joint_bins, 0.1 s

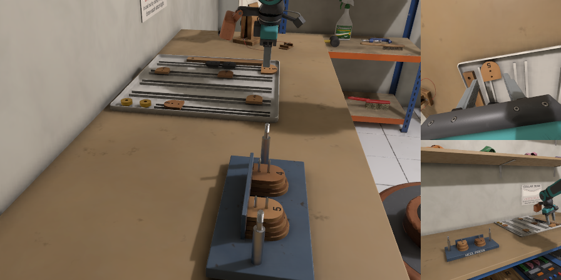R joints 16 2 110 -17 64 -11, 631 -226 856, 1 -27 -96, -3 96 -27, 54. Camera 589 957 1213, 16 -86 -48, -98 -18 1

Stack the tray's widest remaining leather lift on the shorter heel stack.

129 129 130 128 125 127 125
